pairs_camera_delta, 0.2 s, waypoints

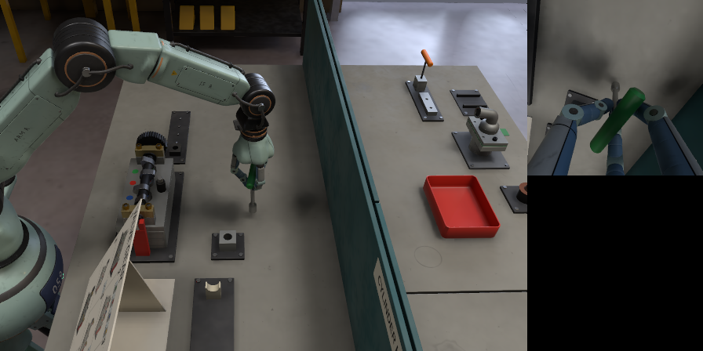R -27 17 1245, -3 74 68, 100 8 -4, 5, tips 0 -11 146, 9 6 147, -8 5 146. Base. Camera 977, 3 -73 -68

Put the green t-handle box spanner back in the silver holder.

position x=+0 y=-10 z=-9 rotation rx=+0.0 ry=-0.1 rz=+0.1 grip=-5 thumb thumb_x=+0 thumb_y=+11 thumb_z=-5 index index_x=-13 index_y=-9 index_z=-8 middle middle_x=+11 middle_y=-6 middle_z=-7 | base forward=+0 left=+0 turn_left=+0.0
